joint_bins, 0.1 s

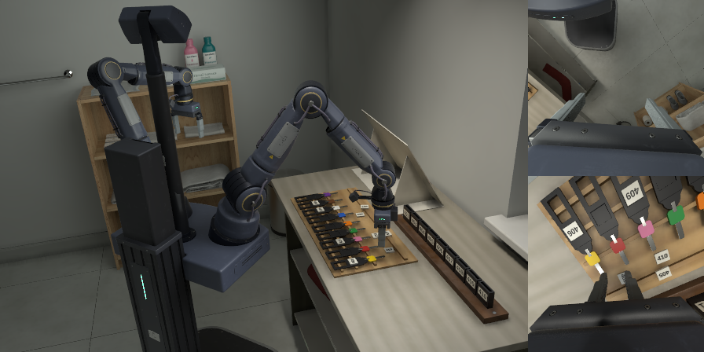R joints 30 25 -36 101 7 41 4, 266 -559 61, 0 1 -100, 94 35 0, 31. L joints -2 0 2 107 -21 75 10, 357 266 272, 0 0 -100, 0 100 0, 110. Torso joints 505. Base. Camera -1050 -1055 955, 74 52 -43, 54 -84 -8

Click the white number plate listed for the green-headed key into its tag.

132 132 133 123 127 129 115 71 128 128 128 128 128 128 128 255 128 128 128 128
